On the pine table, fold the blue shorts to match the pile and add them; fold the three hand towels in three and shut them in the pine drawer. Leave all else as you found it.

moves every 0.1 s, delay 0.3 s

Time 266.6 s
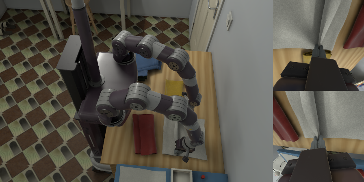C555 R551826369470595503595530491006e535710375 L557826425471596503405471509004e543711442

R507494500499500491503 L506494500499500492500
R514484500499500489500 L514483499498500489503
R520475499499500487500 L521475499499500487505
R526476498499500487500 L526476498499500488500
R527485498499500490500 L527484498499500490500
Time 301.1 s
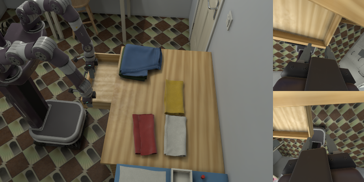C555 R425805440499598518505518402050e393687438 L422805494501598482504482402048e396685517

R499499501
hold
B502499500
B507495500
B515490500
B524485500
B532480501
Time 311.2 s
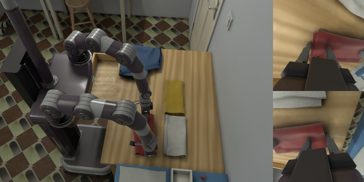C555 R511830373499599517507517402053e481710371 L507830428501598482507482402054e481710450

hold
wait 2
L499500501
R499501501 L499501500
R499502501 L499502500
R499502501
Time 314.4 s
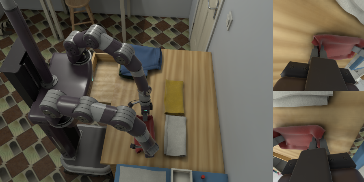C555 R510831376498594533507533406015e481716366 L507831424503594467506467406009e479714455

hold
hold
R499495501 L498496502
R498487501500501500500 L498488502
R498477501 L498479502
R497468501500501500500 L498471503
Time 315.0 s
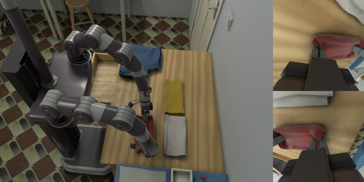C555 R510831376498594533507533406015e481715367 L507831424502594467506467406009e479713455

R495465504499502500500 L496467506501501500500
R492466507 L494467509501502501500
R490466512499502501500 L492468514501503501500
R487468517499503501500 L490469518
R485471521 L488473522501502500500
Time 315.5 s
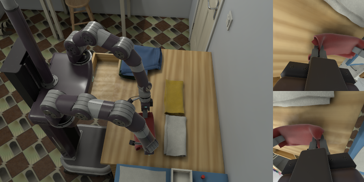C555 R509818378499595532505532406015e479700368 L506818426502595468505468405008e476700457

R483475523499502500500 L487477525502503500500
R483481523499503500500 L487483525502503501500
R483487523499503500500 L488487524501503501500
R483490524500504501500 L488491525501503501500
R482491525500504500500 L487492527501504500500
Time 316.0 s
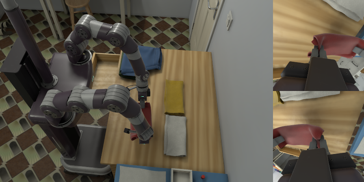C555 R502804387500595531501531405015e474684376 L501804436501595469501469405008e471686464

R481492527499504500500 L486492528501504500500
R480492528499503500500 L485493530502504500500
R479494530499503500500 L485495532502503500500
R479496530499504500500 L486496531501503500500
R482497525 L488498526501503501500
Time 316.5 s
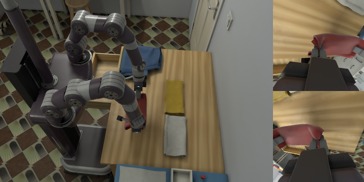C555 R493799401501595530495530405014e470678386 L495799449499595469496469405008e468680473

R487498517500502500500 L491499518
R493499508 L495500509502501500500
hold
hold
L500499500
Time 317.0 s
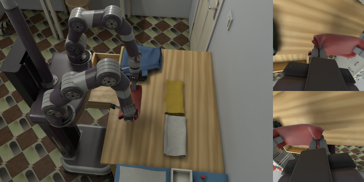C555 R485798414503596529491530405014e467675395 L489798462497595470492470405008e466679480

R499499499499501500500
B497504500
B491511500
B484519500
B477526501
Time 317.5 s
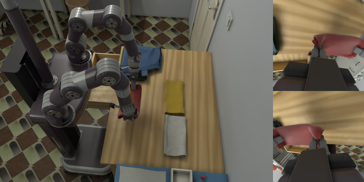C555 R485798414503595530491530405014e467675396 L489798462497596471492471405008e465678481

B472534501
B467540501
B462545501
B458548502
B456552502
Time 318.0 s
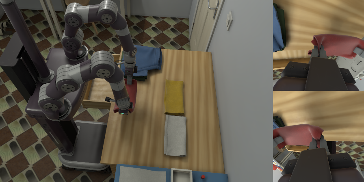C555 R476798428503595530491530405014e456675412 L480798476497596471492471405008e454678497

B455554501
B455554501
B455553502
B457551502
B460548501
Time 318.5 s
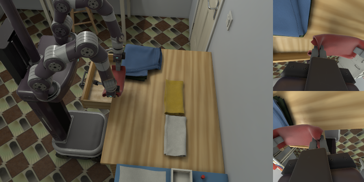C555 R456798457503595530492530405014e436675441 L460798505497596471492471405008e434678526

B463544501
B468538501
B473531501
B479524501
B486517500
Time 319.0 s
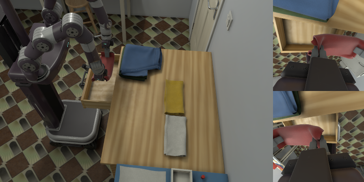C555 R437798485502596529492529405014e418675468 L441798533497596471493470405008e416679552

B493509500
hold
hold
hold
hold
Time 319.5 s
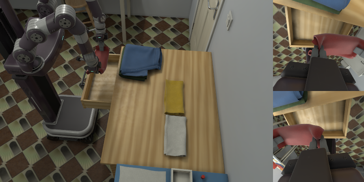C555 R430798496503596529492529405014e412675476 L433798544497596471493470405008e410679561

hold
R497504501500500500500 L498504501500500500500
R497510501 L498510500
R497518500 L498518500
R496523500 L497523500501501499500
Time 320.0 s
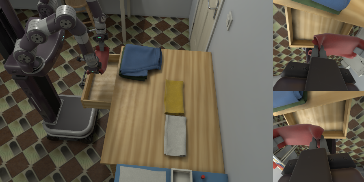C555 R430798495502595530492530405014e413676476 L434798543497596471493471405008e410679561

R495526501499501499500 L496526500
R495526501 L496526500500501499500
R496526501 L497526500
R497526501500501500500 L498526500
R498526500 L499526500
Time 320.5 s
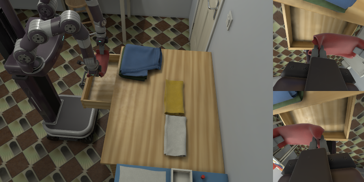C555 R429809496502596530492530405014e416687478 L433809543497596471492471405008e413690561

R498526499 L499526500
R498526499499501499500 L498526499500501499500
R498526500 L498526499
R498526500 L499526500
R499526500 L499526500
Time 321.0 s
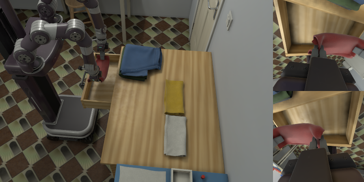C555 R428823496502595530491530405014e418701479 L432823543497595470491470405008e416703561

R499526499 L499526500
R499526499 L499526500
R499526499 L499526500
R500525500 L499526500
R501525500 L501526500
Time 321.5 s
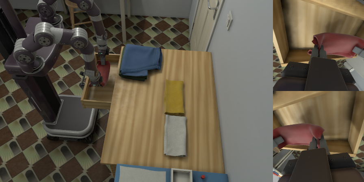C555 R427838497503596529491529405014e419715479 L432838543497595470491470405008e417717561

R502526499 L503526500
R505525499 L505525499
R507523499 L507523499
R507518499 L507518499
R506512498 L506512499
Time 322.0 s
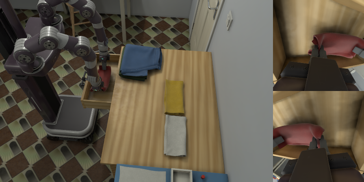C555 R428852497503596529491529405014e420729479 L433852543497595470491470405008e418731561

R503505499 L503505500
Re506503500 L500502500
hold
hold
R500500499
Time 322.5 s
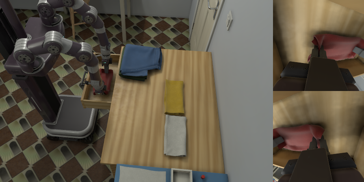C555 R431860496503596529491529405014e421735478 L436859543497595470491470405008e419738561

R499500499499500500510 L499499500501500500510
R499499498498500500500 L499499501503500499506
R499497496495500501528 L500498504506500499527
R499495492492500501500 L500495507509500499500
R499490491491500501507 L500489508510500499521
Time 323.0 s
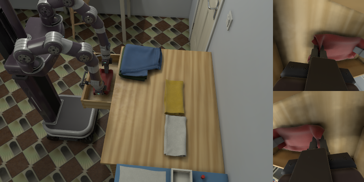C555 R431860496503596528491528405025e421735479 L436860543497596471491471405018e419737560

R499482494493500501500 L499481506508500499500
R498473497496500500500 L499473503
R498466499498500500500 L499466500
R498462499 L499462499
R498461500 L498461499
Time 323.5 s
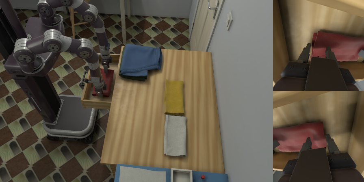C555 R431854493501599517491517402053e421727482 L436854546499599484491484402053e421728557

R499462500 L498462499
R499463500 L499463499
R500464499501500500500 L500463499
R500464499 L501463499
R500464500501500501500 L501464499499500501500
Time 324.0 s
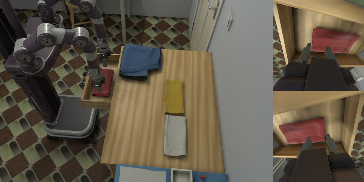C555 R431835493502599515490515402053e420707482 L436835546500599485491485402053e420708557

R500464500 L501464499
R501464499 L502464499
R502465499501500500500 L502464498
R501468499 L501466498
R500475499e495485498 L501473498e501476500
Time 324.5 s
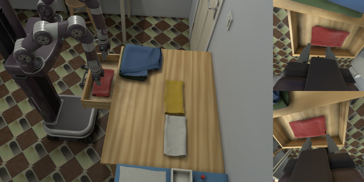C555 R432815492502599516490516402053e419688481 L437816546499599484491484402053e418690557

R499484499 L500483499499500501500
R500492500 L500493500
hold
hold
hold
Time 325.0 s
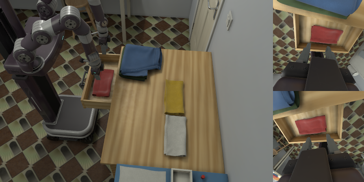C555 R433802492502598517490517402053e416678479 L438802546499599483491483402053e418680557

hold
hold
R498500499 L499499498
hold
hold
hold
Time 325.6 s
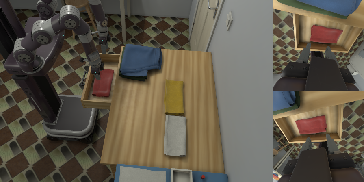C555 R433802492502598517490517402053e416678479 L438802545498599483491483402053e418680557

B501499500
B507496500
B516492500
B526486500
B535481500
B543477500
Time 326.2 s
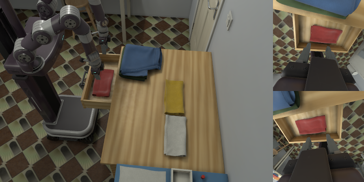C555 R434802491502599517490517402053e419678478 L439802545499599483491483402053e421680555

B549473500
B555470499
B558469499
B561468500
B561467500
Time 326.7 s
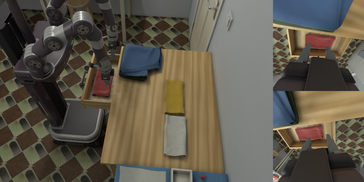C555 R455802478502599517490517402053e441678463 L460802531498599483491483402053e443680540

B560467500
B557469500
B553472500
B546475499
B539479499
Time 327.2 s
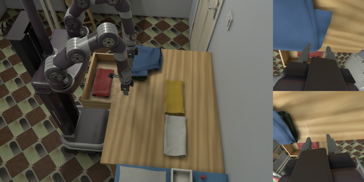C555 R485803458502598517490517402053e470678443 L490802511498599483491483402053e472680521

B531483500
B521488500
B511494500
hold
hold
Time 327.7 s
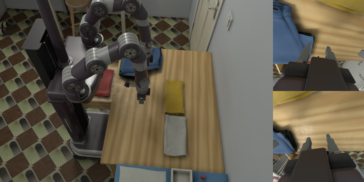C555 R505803444502598517490517402053e488678431 L510802497498599483491483402053e490679509

hold
hold
hold
hold
hold
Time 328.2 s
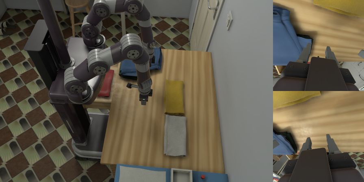C555 R506802444502599517490517402053e489678431 L511802497498599483491483402053e491680508

hold
R507499500 L507499500
R518500500 L518500500
R531503500 L531502500
R540504499 L541504500
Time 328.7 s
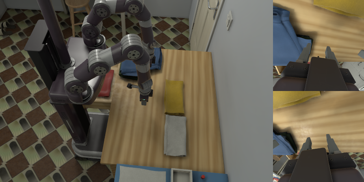C555 R507802444502598517490517402053e489678431 L512802497498599483491483402053e492680508

R543505499 L543505500
R542505498 L542506499
R539507498 L540507498499500499500
R538508497 L539509498
R537512497 L537512497
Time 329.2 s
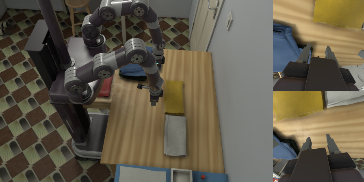C555 R525805443501598517490517402053e495686429 L530804497497599483491483402053e500687509

R537516497 L536516496
R535522496 L534522495
R532526496 L532526495
R524524497 L524524496
R516517498 L516517497
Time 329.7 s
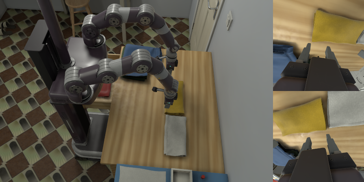C555 R546811442501599517490517402053e501704427 L551811495497598483490483402053e508704508

R507508499 L507508498
R501502500
hold
hold
R499500500 L500502499
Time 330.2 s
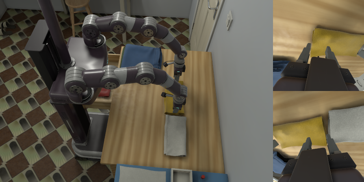C555 R555820440501599517490517402053e502717426 L560820494498598483490483402053e510717508

L500506498
L499510498
L498513498499500499500
L498514498
L498514499
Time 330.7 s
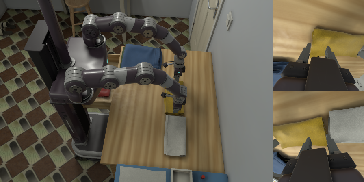C555 R555821440502598517490517402053e502717426 L561822494498598483490483402053e510720508

L499511500
L499507500
L498503500
L499500500500500500497
hold
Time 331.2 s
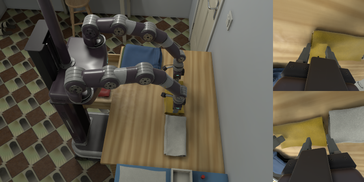C555 R555820440502598517490517402053e502717426 L561829493499598482490482402053e510727508

hold
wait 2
L498500500
L498501499500500500503
hold
L499501499500500500497
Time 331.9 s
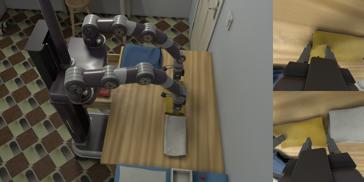C555 R555821440502598517490517402053e502717426 L561830493499598482490482402050e510727508

hold
L498501500
L498501500
hold
hold
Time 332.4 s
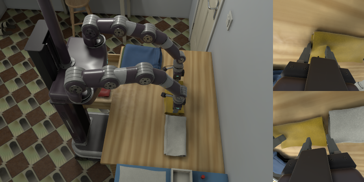C555 R555820440502598517490517402053e502717426 L561831493499598482490482402050e510728508

L498501500500500500503
hold
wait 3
L498501499500500500492
L498502499499500500500
L498501498499500500494
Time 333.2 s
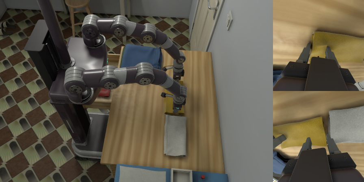C555 R555820440502598517490517402053e502717426 L561831493499598482490482402053e510728508

L498501498499500501500
L498501498498500501494
hold
L498502499498500500494
L498502498498500500500
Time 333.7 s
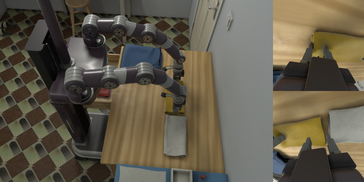C555 R555820440502598517490517402053e502717426 L560831492498598480491480402033e510729508

L498501498497500501493
L498501498497500501500
L498501499497499500493
L498501499498500500500
L498502499498500501491
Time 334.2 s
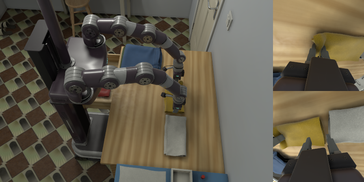C555 R555820440502598517490517402053e502717426 L560831492498597476491476403021e510730509

L498502499499500501491
L498501499500500500492
L498501499500500500492
L498502499500500500493
L498502499500500500493
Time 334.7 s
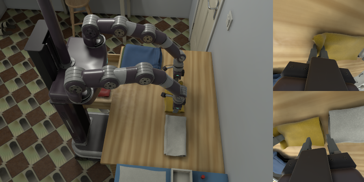C555 R555820440502598517490517402053e502717426 L561831492497596473491473404014e510730510

L498501499500500500493
hold
L498502499
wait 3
R500501502
R500503504
R500506506499500500500
R501509506
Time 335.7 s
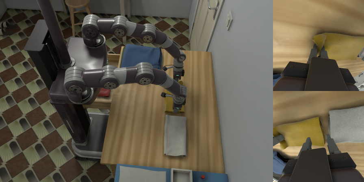C555 R555820440502598517490517402053e502718426 L561831491497596473491473404014e510730510

R500511505499501500500
R500511503
R500511502
R500511500
R499509500
